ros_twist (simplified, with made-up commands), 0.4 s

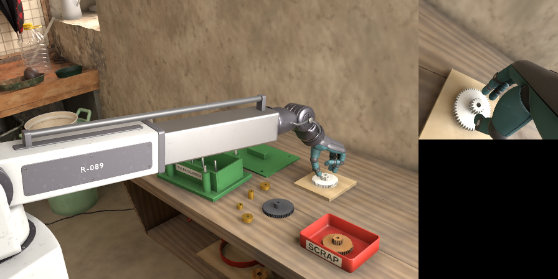R 889 -287 55, 0 0 -100, 89 -45 0, 34, tips 15 23 122, 24 72 123, 6 72 123, -8 31 78, -18 32 71. Base. Camera -258 -791 743, 70 57 -42, 60 -79 -7

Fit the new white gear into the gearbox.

twist: {linear: {x: 0.005, y: 0.011, z: -0.050}, angular: {x: 0.00, y: 0.00, z: 0.00}}
gripper: {position: 0.014}
thumb: {thumb_x: 0.000, thumb_y: 0.030, thumb_z: 0.000}
index: {index_x: 0.000, index_y: -0.028, index_z: 0.000}
middle: {middle_x: 0.000, middle_y: -0.029, middle_z: 0.001}
ring: {ring_x: 0.000, ring_y: 0.000, ring_z: 0.000}
little: {little_x: 0.000, little_y: 0.000, little_z: 0.000}
cmd_vel: {linear: {x: 0.000, y: 0.000}, angular: {z: 0.000}}
